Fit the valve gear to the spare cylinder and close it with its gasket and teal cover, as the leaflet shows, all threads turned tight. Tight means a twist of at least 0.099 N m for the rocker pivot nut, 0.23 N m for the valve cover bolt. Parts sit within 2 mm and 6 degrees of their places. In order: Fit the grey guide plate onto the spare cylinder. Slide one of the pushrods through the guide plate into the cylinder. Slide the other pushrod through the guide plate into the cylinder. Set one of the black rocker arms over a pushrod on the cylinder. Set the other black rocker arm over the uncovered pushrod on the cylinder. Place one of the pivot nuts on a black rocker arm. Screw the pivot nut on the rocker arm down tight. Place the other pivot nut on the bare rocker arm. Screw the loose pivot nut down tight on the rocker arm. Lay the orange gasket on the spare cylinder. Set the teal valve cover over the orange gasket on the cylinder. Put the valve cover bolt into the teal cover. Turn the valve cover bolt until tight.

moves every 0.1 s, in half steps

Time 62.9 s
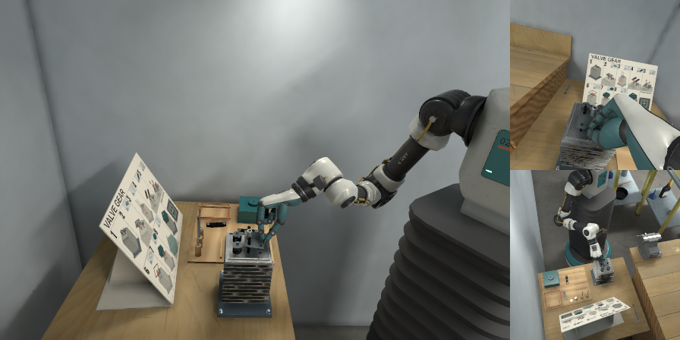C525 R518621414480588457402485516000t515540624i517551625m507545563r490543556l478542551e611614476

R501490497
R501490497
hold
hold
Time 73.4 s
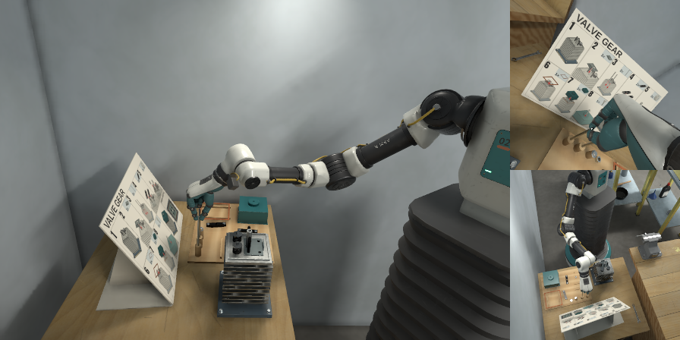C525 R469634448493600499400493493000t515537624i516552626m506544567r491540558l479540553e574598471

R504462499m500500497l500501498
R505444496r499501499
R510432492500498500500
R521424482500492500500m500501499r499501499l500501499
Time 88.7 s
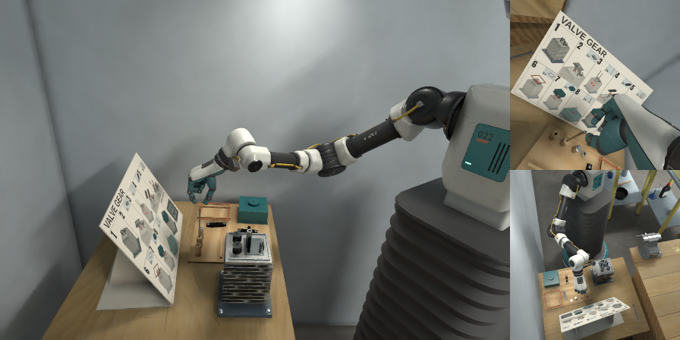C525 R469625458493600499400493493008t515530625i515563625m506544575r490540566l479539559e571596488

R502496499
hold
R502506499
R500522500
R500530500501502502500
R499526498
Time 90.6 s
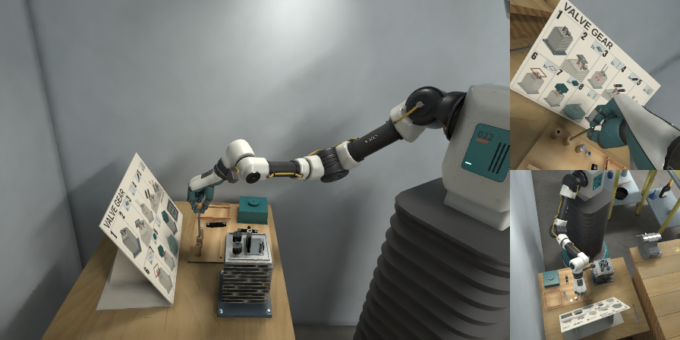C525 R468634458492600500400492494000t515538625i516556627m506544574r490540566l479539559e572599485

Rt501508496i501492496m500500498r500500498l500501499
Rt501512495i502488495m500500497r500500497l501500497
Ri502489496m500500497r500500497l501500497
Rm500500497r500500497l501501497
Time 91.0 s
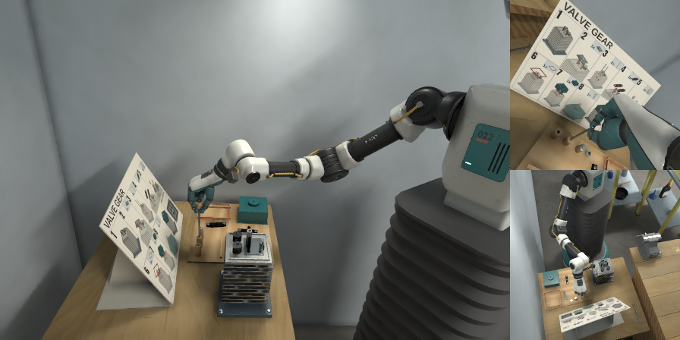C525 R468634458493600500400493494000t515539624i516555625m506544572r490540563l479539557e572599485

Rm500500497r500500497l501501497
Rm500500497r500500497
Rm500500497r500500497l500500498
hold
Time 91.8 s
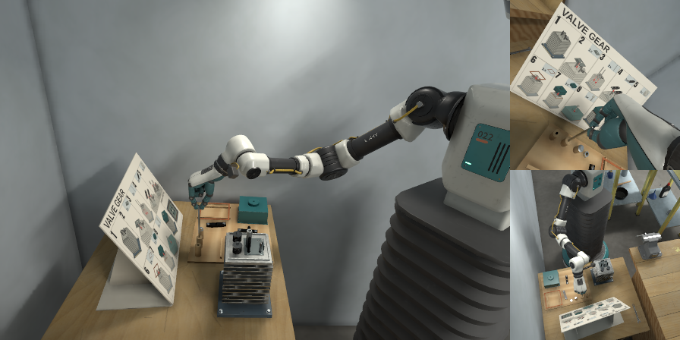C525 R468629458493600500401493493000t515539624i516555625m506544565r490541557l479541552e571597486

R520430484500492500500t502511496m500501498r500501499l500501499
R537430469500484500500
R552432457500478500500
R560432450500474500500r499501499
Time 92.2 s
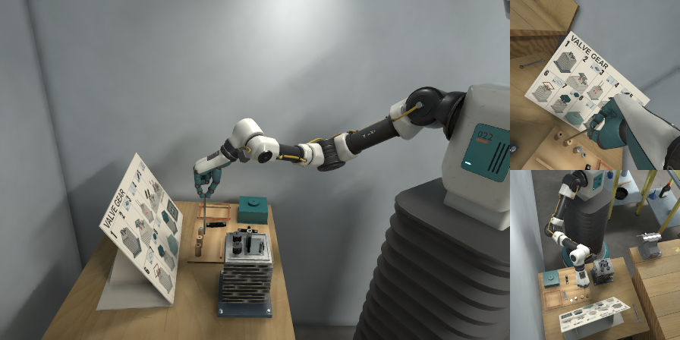C525 R475615453492600499402492484000t515539624i516555625m507545563r490542556l478542551e571592493

R563434446499472498500
R563436446499472498500
R563434445499472498500
R564434442499472498500
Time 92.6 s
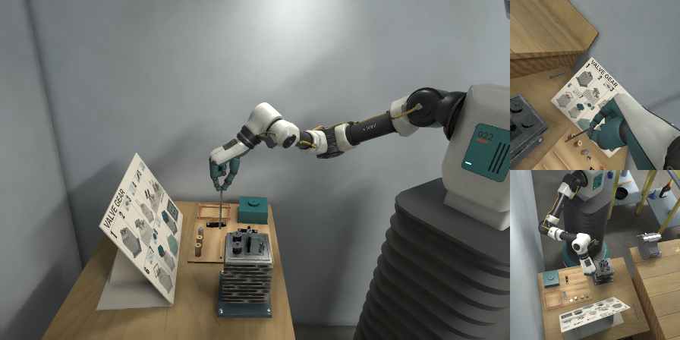C525 R488602442493600498407492464000t515539624i516555625m507545563r490543556l478542551e571585501

R564434442499472498500
R564436442500472500500
R564440442500472500500
R567448439499470498500
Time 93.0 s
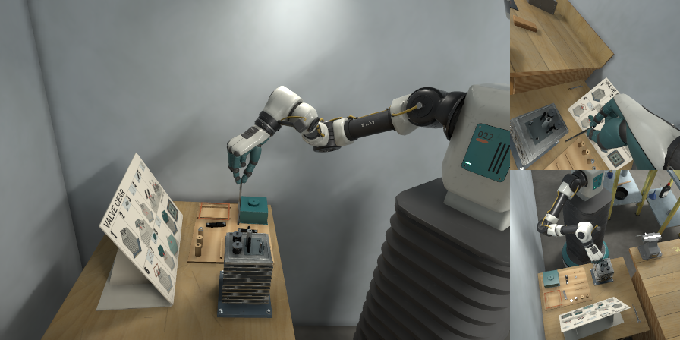C525 R502589430493600497416492446000t515539624i516555625m507545563r490543556l478542551e568581502

R565472439499470498500
R560504443500474500500
R542518459500482500500
R522510479499490498500
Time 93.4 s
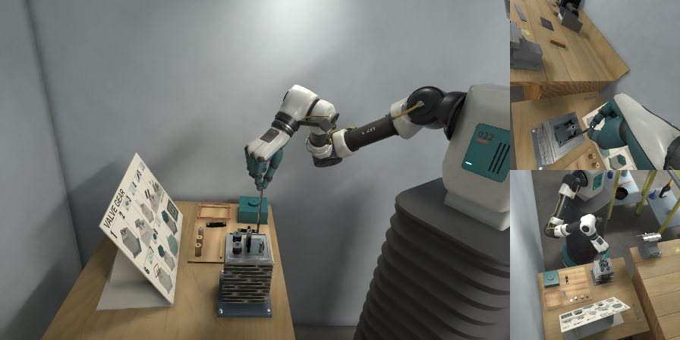C525 R514588420494600495427492432000t515539624i516555625m507545563r490543556l478542551e568591492

hold
hold
hold
hold
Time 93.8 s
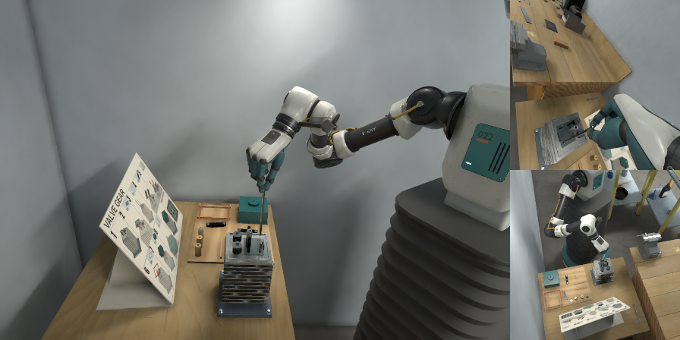C525 R514588420495600495428493430000t515539624i516555625m507545563r490543556l478542551e568591492

hold
R501498491
hold
hold
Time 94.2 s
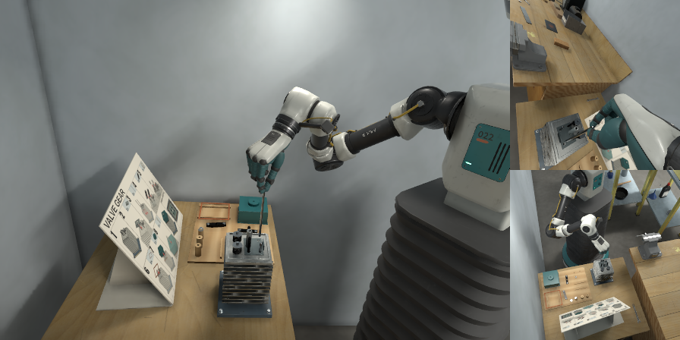C525 R514589419495600495428493431000t515539624i516555625m507545563r490543556l478542551e568592490

hold
hold
hold
hold
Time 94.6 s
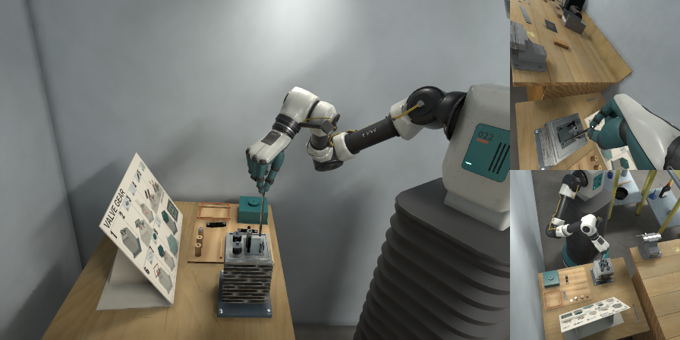C525 R514589419495600495428493431000t515539624i516555625m507545563r490543556l478542551e568592490

hold
hold
hold
R501496497
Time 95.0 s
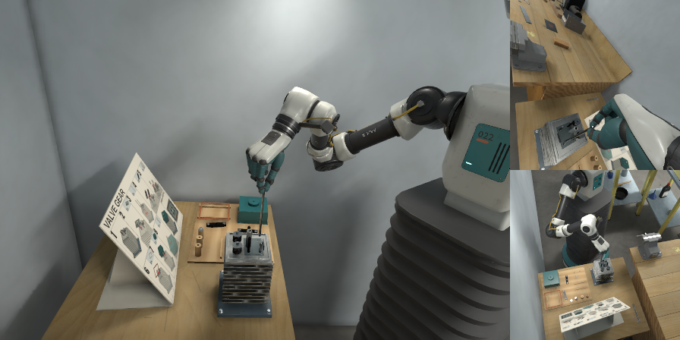C525 R514589419495600495428493431000t515539624i516555625m507545563r490543556l478542551e568592490

hold
hold
R501500497
R502502499501500502500
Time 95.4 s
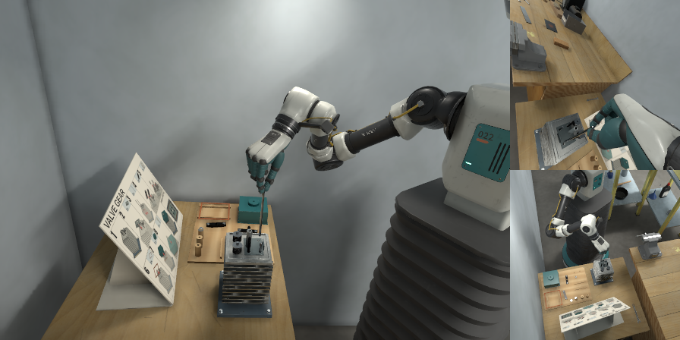C525 R514589419495600495428493431000t515539624i516555625m507545563r490543556l478542551e568592491

R503502501
R502502499499500503500
R501504497
R501504497
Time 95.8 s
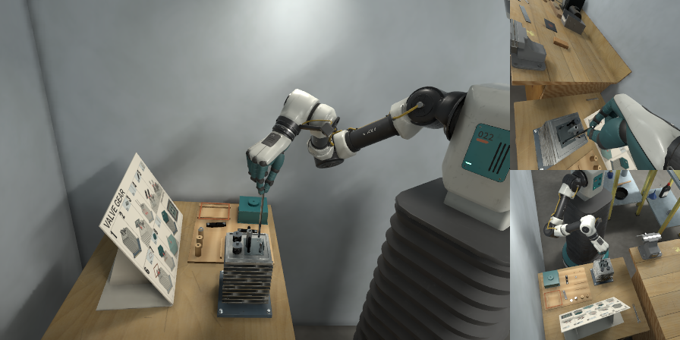C525 R514590419494600494429492431000t515539624i516555625m507545563r490543556l478542551e570591493

R501504497
R501504497
hold
hold
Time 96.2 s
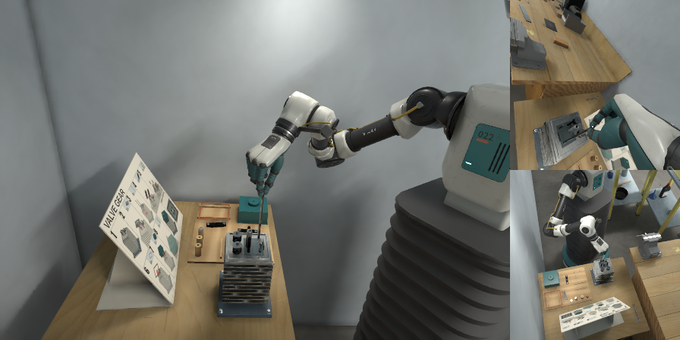C525 R514591420494600494429492431000t515539624i516555625m507545563r490543556l478542551e570591494

hold
R500498496
hold
R499498496
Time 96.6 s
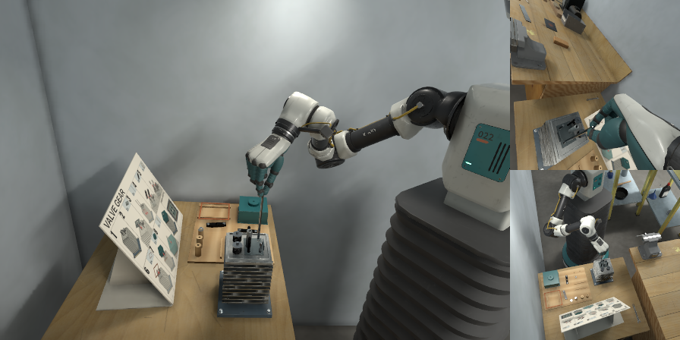C525 R514591419494600494429492431000t515539624i516555625m507545563r490543556l478542551e570592494

R499498496
R498498494
R499500496
R499500496
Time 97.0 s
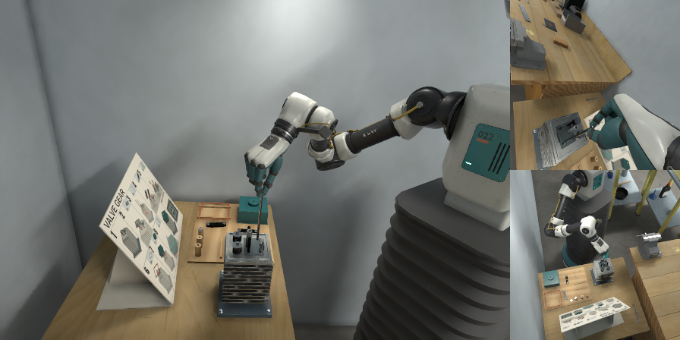C525 R513592419494600494429491431000t515539624i516555625m507545563r490543556l478542551e570592492

R501500497
R503500497
R503502497
R501502497
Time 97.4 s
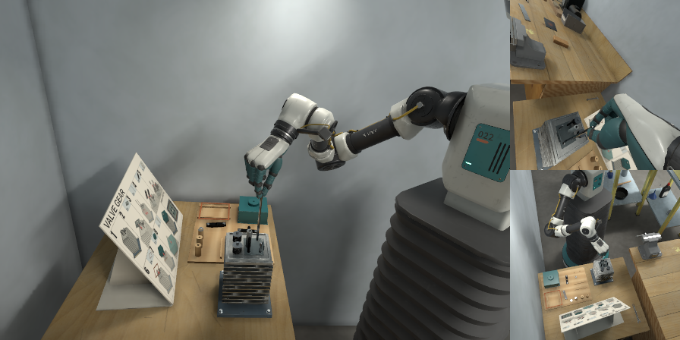C525 R513593419494600494429491431000t515539624i516555625m507545563r490543556l478542551e571593492

R501502497
hold
R500500496
R500502496
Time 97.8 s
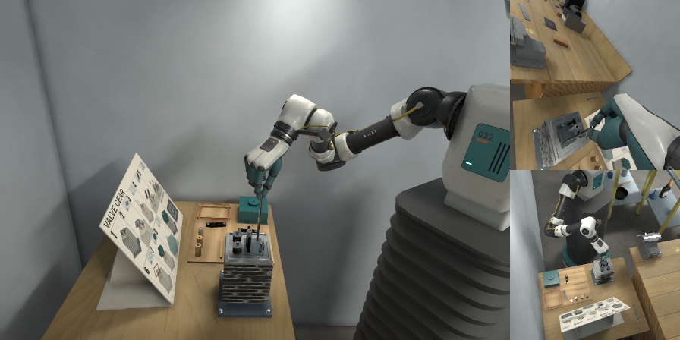C525 R513593419494600494429491431000t515540624i516555625m507545563r490543556l478542551e571593492

R501504497
R501498497
hold
hold
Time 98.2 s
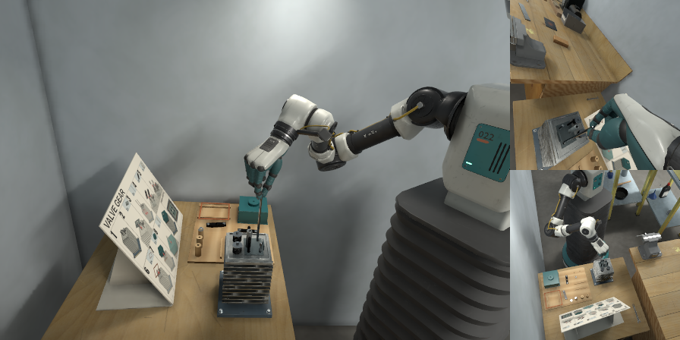C525 R513593419494600494429491431000t515540624i516555625m507545563r490543556l478542551e571593492

R500498496
hold
hold
R501494497
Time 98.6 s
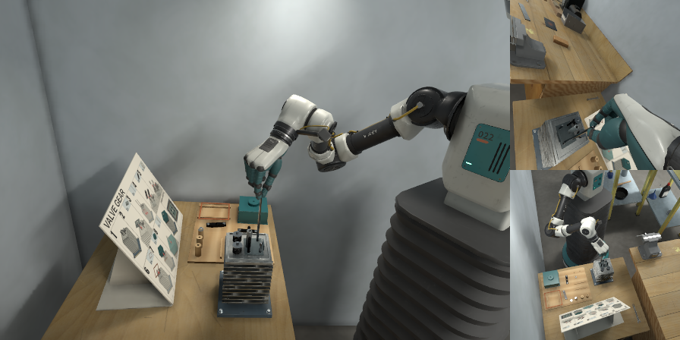C525 R513593419494600494429491431000t515540624i516555625m507545563r490543556l478542551e571594492

R501490497
R501488497
R501488497
hold
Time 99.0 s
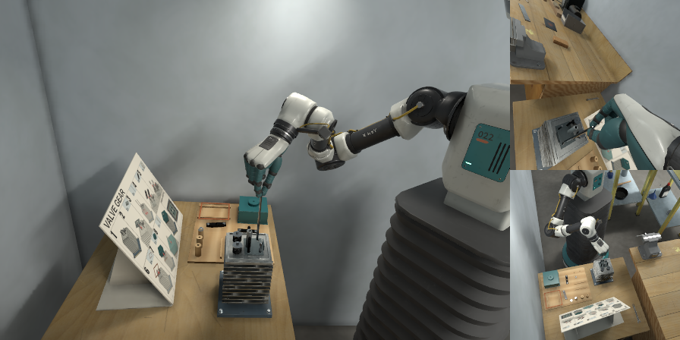C525 R513592419494600494429492431000t515540624i516555625m507545563r490543556l478542551e570592492

hold
hold
hold
R503496497t503510497
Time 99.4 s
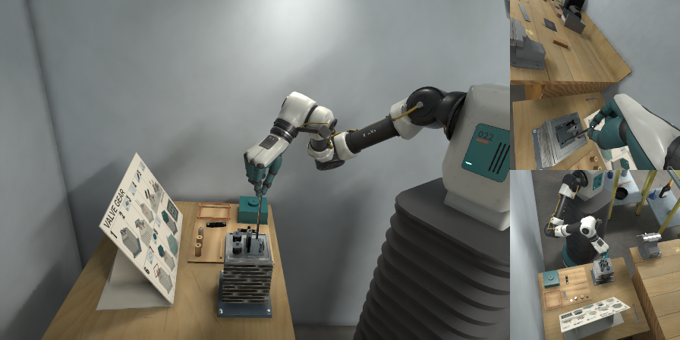C525 R513591419494600494429492431000t515540624i516555625m507545563r490543556l478542551e570592492

hold
R506498498
R506498498
R506498498
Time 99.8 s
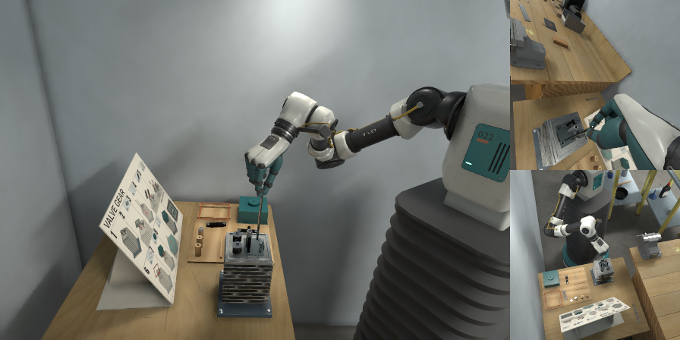C525 R513591420494600494428492431000t516539624i516555625m507545563r490543556l478542551e570592493

R505498496
R505498496
R505498496
R503500497
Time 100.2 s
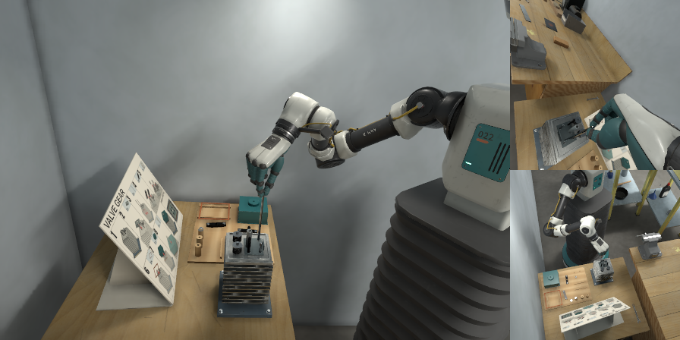C525 R514592420494600494429492431000t516539624i516555625m507545563r490543556l478542551e571592494

hold
R501502497t501510496
hold
R501502497
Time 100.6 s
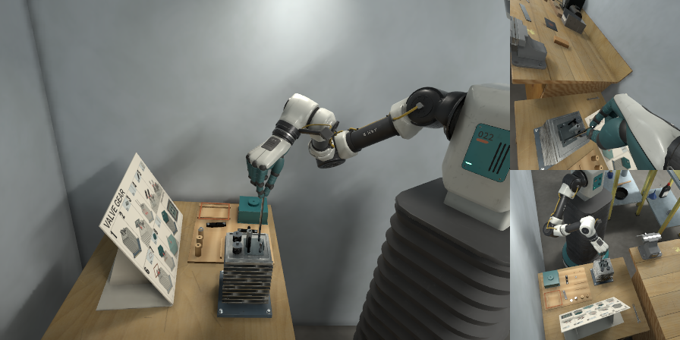C525 R514593420494600494429492431000t516539624i516555625m507545563r490543556l478542551e571592495

hold
R502502495
R502502495
hold
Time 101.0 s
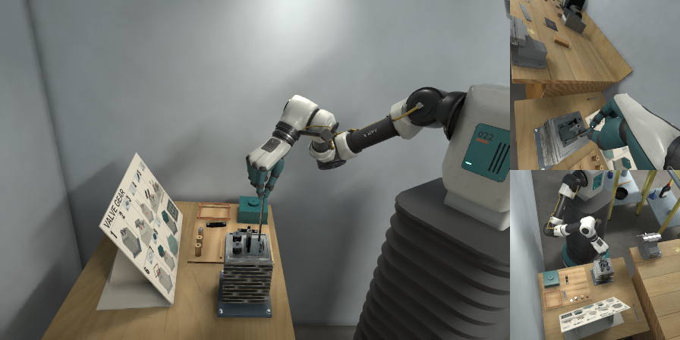C525 R514593419494600494429491431000t516539624i516555625m507545563r490543556l478542551e572593494

R501502497
R503504497
R503506497
R503508497501500502500
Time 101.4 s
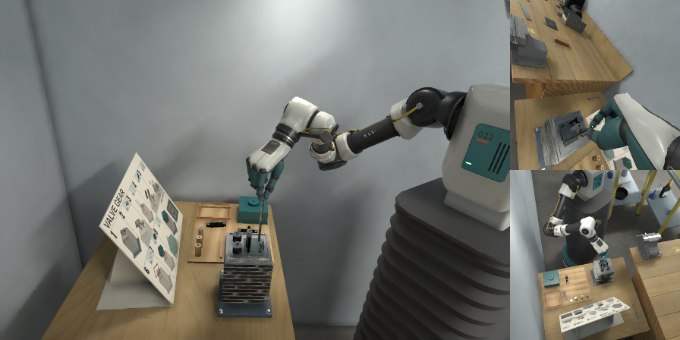C525 R514595419494600494429492431000t516539624i516555625m507545563r490543556l478542551e572593494

R503508497
R503508497
R503506497
hold
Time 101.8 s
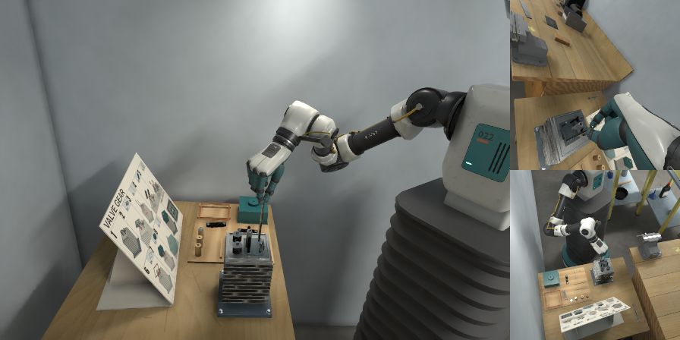C525 R515597420493600495429491431000t516539624i516555625m507545563r490543556l478542551e574595494

hold
hold
R500516496501484502500t500510497i502488496
R500534496501470502500
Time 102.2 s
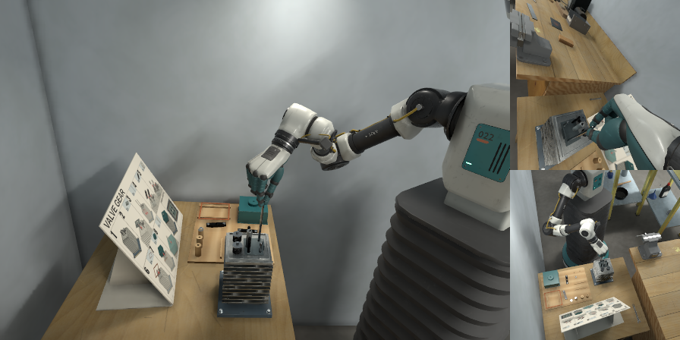C525 R515600419493600495434491425000t515539624i517555625m507545563r490543556l478542551e574594496

R502544499500462500500
R502542499500462500500
R499542498498462501500
R500542496498464501500
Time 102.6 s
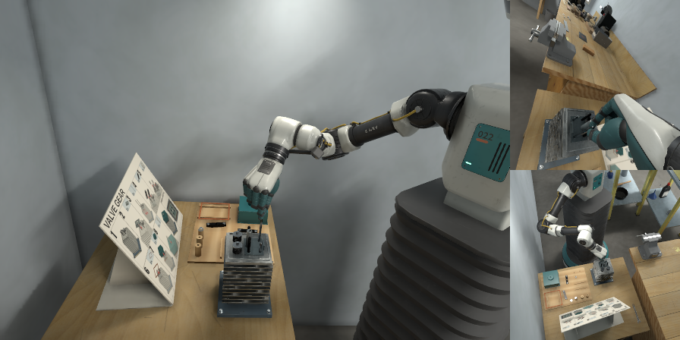C525 R515609420494600492457491410000t515538624i517554626m507545563r490543556l478542551e576588503

R500544496498464501500
R501542497500466500500
R501538497500478500500
R501532497500490500500
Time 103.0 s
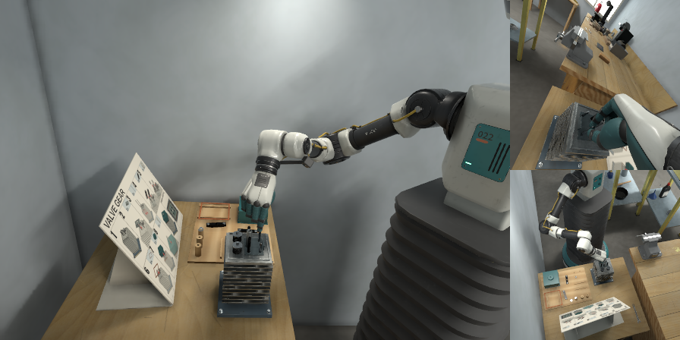C525 R514618419496599491475490404000t514539624i517554626m507545563r490543556l478542551e576591501

R502524499t503511496i502490495
R502518499
R504512499
R503510497
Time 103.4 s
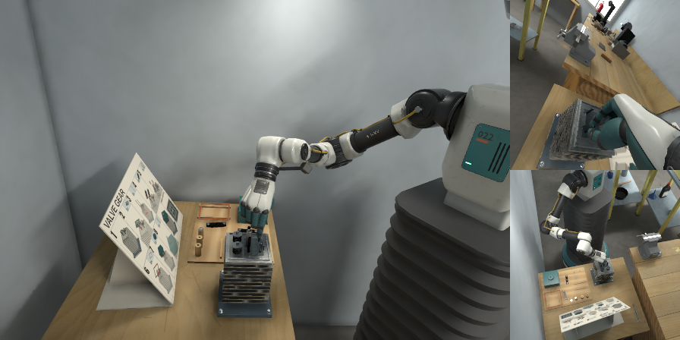C525 R514622419496600491476490403000t515540624i517555625m507545563r490543556l478542551e578594499

hold
hold
hold
Rt501505499i500494498
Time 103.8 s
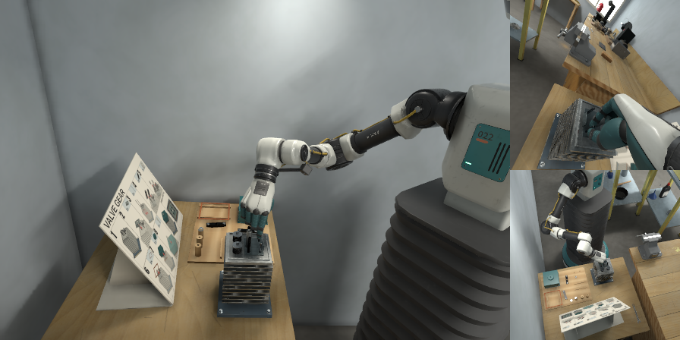C525 R514623419496600491476490403000t515539624i517555625m507545563r490543556l478542551e579595498

Rt499500500i500499500
R502498499t500498500i500502500
Rt500497500i500503500
hold
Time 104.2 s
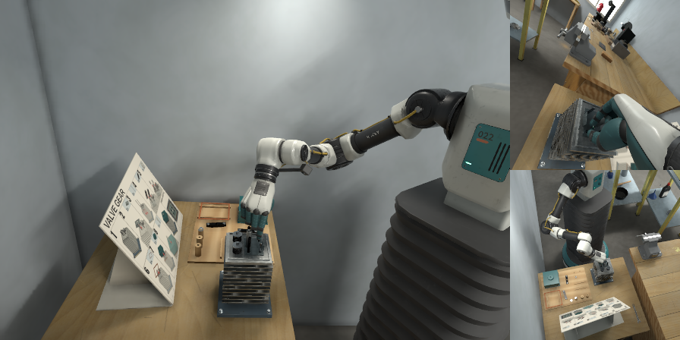C525 R515623419496600491476490403000t514537624i517558625m507545563r490543556l478542551e579595499

hold
Rt501498500m500498503r500500503l500498504
Rt501497500i499501500m500498505r500499504l500499503
Ri499502500m500499507r500498507l501498506
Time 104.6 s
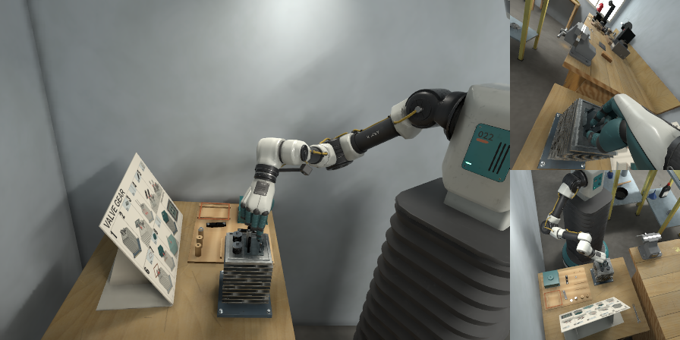C525 R515623419496600491476490403002t515534624i516559625m507543567r490542559l478540554e579595499

Rr500499504l500500503
Rr500501503l500500503
Rm500500502r500500502l500500502
Rm500500502r500500502
Rm500500502
Rm500500502r500499501l501500501
R502498499r500499501
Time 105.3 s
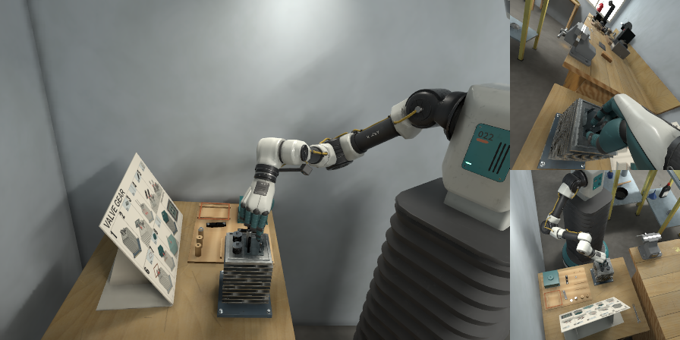C525 R515623419496600491476490403004t515533624i516561625m507543573r490541565l478540558e579595499

Rm500501502
Rr500500501l500499501
hold
hold
R501482497
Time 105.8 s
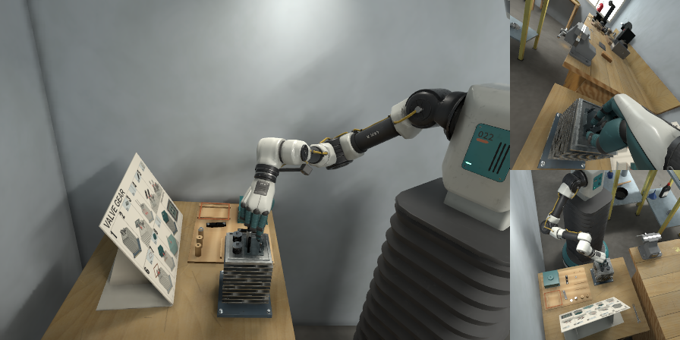C525 R515623420496600491476490403004t515533624i516561625m507544574r490540566l478539560e579594499

R499464496
R497448499500504500500
R495444504501510497500t500495500i499505500
R489452515500520496500
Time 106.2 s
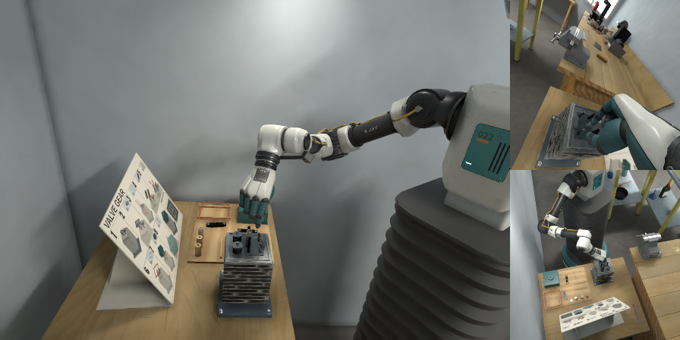C525 R513613420497600492471491405008t515531624i516563625m507544575r490540566l478539560e575588502

R481466522500528494500
R478484527500534494500
R477498530500538494500
R477510530500538494500
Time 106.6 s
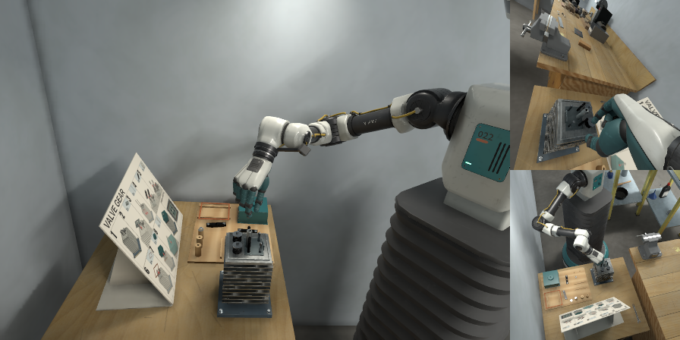C525 R509611427500600492447493415011t515528624i515566625m507544575r490540566l478539560e574578510

R479516529500538494500
R480522531500538494500
R480524531500538494500
R480524531500538494500
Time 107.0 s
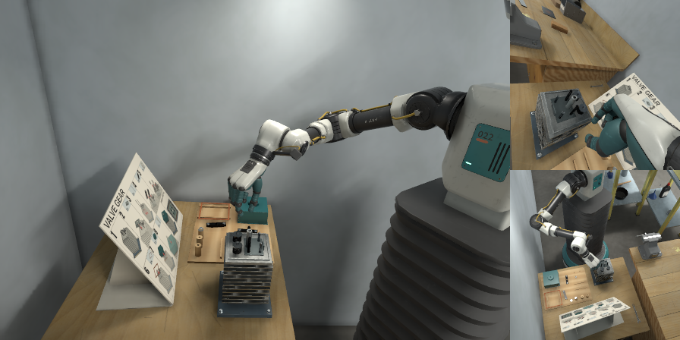C525 R504616434502600491426496433011t515528624i515566625m507544575r490540566l478539560e576576513

R482524530500538494500
R482526530500538494500
R482526530500538494500
R484524532500538496500
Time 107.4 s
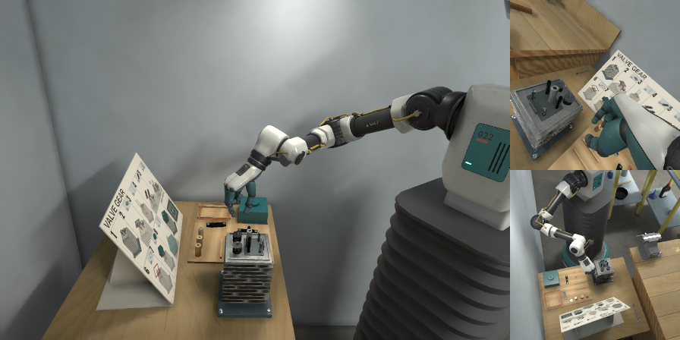C525 R500622441505599489410499457011t515528624i515566625m507544575r490540566l478539560e578580512

R484524532499538496500
R484526532499538496500
R485526533500538496500
R487524533500538496500
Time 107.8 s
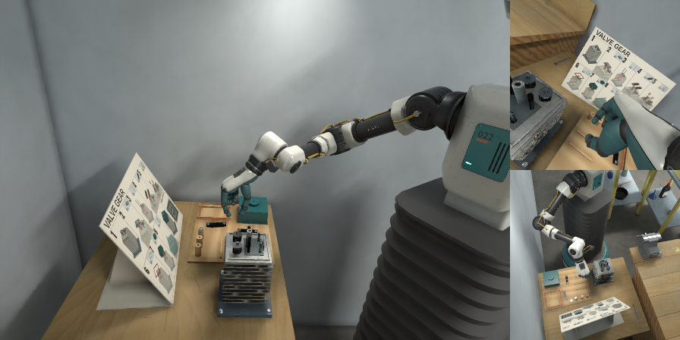C525 R496628448505599487401502484011t515528624i515566625m507544575r490540566l478539560e581585510

R488524530499538498500
R487526533499538498500
R487526533501538497500
R489524532501538497500
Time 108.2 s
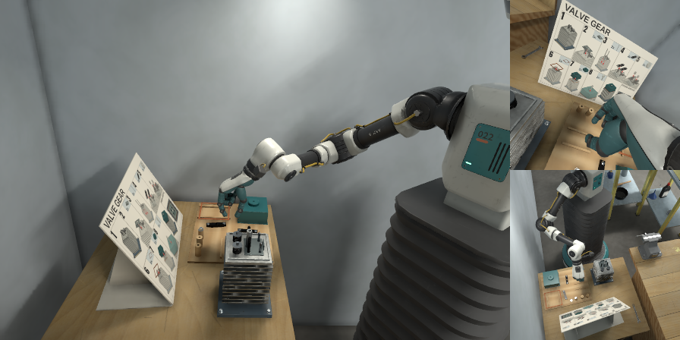C525 R493634455503599485401504512011t515528624i515566625m507544575r490540566l478539560e583592506

R490524531499538498500
R491524533499538498500
R490526536499538498500
R491526533502538499500
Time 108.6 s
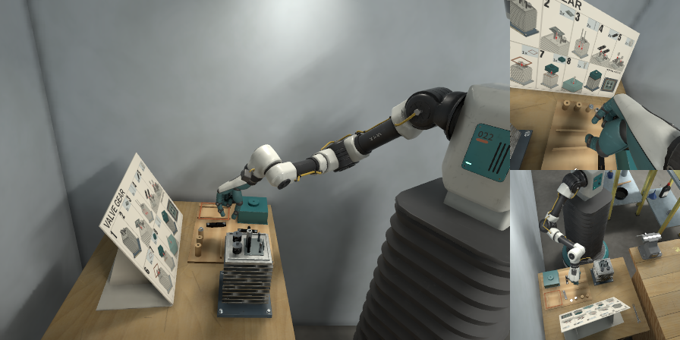C525 R490640463500599484408506539011t515528624i515566625m507544575r490540566l478539560e585597501

R491524533502538499500
R493524533502538499500
R494522534501538502500
R494524534501538502500
